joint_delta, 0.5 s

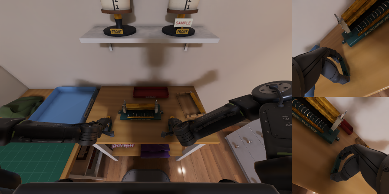R joints 90 41 -135 137 19 -79 124, 370 -147 29, 0 0 -100, 100 -9 0, 54, tips 13 4 104, 20 73 105, 5 69 105, -8 34 53, -18 33 48. L joints 82 65 -126 139 12 -70 104, 372 221 28, 1 0 -100, -100 -10 -1, 53, tips 13 -6 105, 20 -74 105, 5 -69 105, -8 -34 51, -18 -34 46. Torso joints 720. Base. Head 0 49. Camera 131 1 587, 66 0 -75, 0 -100 0

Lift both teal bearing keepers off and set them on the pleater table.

R469493496477473505508485t500503500i500496500m500500500r500500501l500500500 L467487500477470508517485t501495500i500505500m500500500r500499500l501500500 B500500500 E501500
